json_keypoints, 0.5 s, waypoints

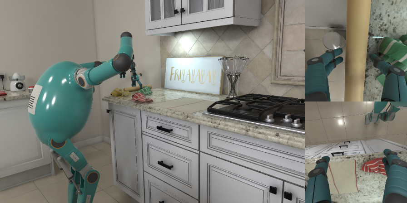R 280 -339 1114, 0 0 -100, 0 100 0, 126, tips 0 -75 146, 12 74 147, -12 74 147. L 727 226 930, 26 0 -96, 3 -100 1, 65, tips 0 42 146, 12 -40 147, -12 -40 147. Base. Camera -534 -1662 1242, 59 78 -19, 79 -61 -3
{"right": {"points": [279.7, -339.0, 1233.6, 279.7, -412.0, 1113.6, 279.7, -265.9, 1113.6], "thumb": [0.0, -74.9, 145.6], "index": [11.5, 73.6, 146.7], "middle": [-11.5, 73.6, 146.7]}, "left": {"points": [695.5, 226.1, 1046.0, 728.3, 183.1, 930.7, 725.7, 268.4, 929.7], "thumb": [0.0, 42.2, 145.5], "index": [11.5, -40.2, 146.6], "middle": [-11.5, -40.3, 146.6]}, "base": [0.0, 0.0, 0.000]}

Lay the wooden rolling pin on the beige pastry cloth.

{"right": {"points": [279.8, -338.8, 1233.7, 279.8, -411.9, 1113.7, 279.8, -265.8, 1113.7]}, "left": {"points": [695.7, 226.2, 1045.7, 728.2, 191.3, 930.2, 726.1, 261.1, 929.7], "thumb": [0.0, 34.3, 145.6], "index": [11.5, -31.4, 146.7], "middle": [-11.5, -31.5, 146.7]}}
